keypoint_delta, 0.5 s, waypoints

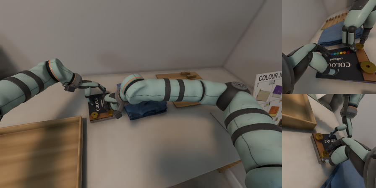R -70 417 329, 0 100 0, -80 -1 60, 14, tips 13 25 104, 18 55 106, 3 49 104. L -142 423 394, 30 93 -20, -64 4 -77, 50, tips 16 -10 104, 18 -73 105, 5 -72 103. Base. Head -24 26. Camera 453, 9 68 73, 99 -13 0

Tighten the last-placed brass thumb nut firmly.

R499502502490499507512500490t510523491i498482494m500499500 L500516500498499494503500501t497503501i500500500m499499501 B500500500 E500500
